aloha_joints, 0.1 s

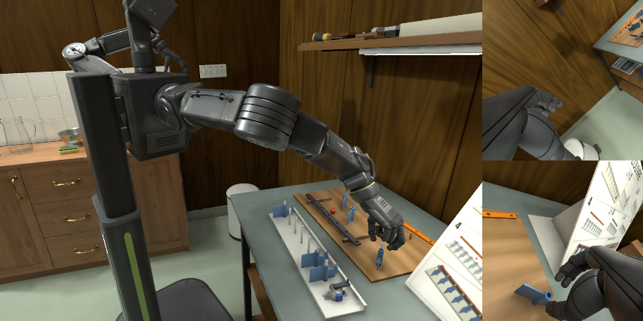R joints 17 96 -48 100 49 -64 108, 366 -611 879, 0 1 -100, 17 -99 -1, 26, tips 12 20 105, 20 59 105, 6 58 106, -8 34 55, -18 33 50. L joints 56 129 -25 125 137 -69 -12, 292 359 1231, 0 0 -100, -90 43 0, 81, tips 13 10 103, 18 -89 104, 3 -90 105, -11 -90 102, -24 -88 86. Torso joints 730. Camera -208 -868 1310, 52 77 -36, 82 -58 -4
[0.969, 2.246, -0.437, 2.181, 2.389, -1.197, -0.207, 1.00, 0.013, 0.010, 0.103, 0.018, -0.089, 0.104, 0.003, -0.090, 0.105, -0.011, -0.090, 0.102, -0.024, -0.088, 0.086, 0.293, 1.680, -0.829, 1.747, 0.863, -1.110, 1.876, 0.33, 0.012, 0.020, 0.105, 0.020, 0.059, 0.105, 0.006, 0.058, 0.106, -0.008, 0.034, 0.055, -0.018, 0.033, 0.050, 0.730]

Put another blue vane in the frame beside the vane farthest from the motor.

[0.969, 2.246, -0.437, 2.181, 2.389, -1.197, -0.207, 1.00, 0.013, 0.010, 0.103, 0.018, -0.089, 0.104, 0.003, -0.090, 0.105, -0.011, -0.090, 0.102, -0.024, -0.088, 0.086, 0.290, 1.677, -0.830, 1.745, 0.855, -1.110, 1.882, 0.33, 0.012, 0.020, 0.105, 0.020, 0.059, 0.105, 0.006, 0.058, 0.106, -0.008, 0.034, 0.055, -0.018, 0.033, 0.050, 0.730]
